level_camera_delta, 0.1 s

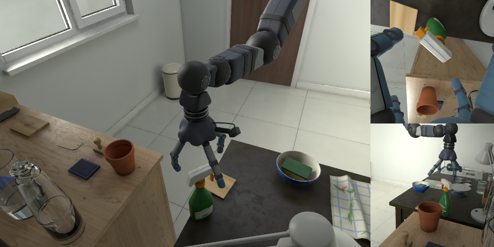R 1 483 454, 0 100 0, -90 1 -43, 117, tips 0 -67 146, 114 0 129, 0 66 147, -114 0 129. Base. Camera 745, -5 62 79, 100 8 0

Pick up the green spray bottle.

R500500500500500500500t500500500i500500500m500500500r500500500
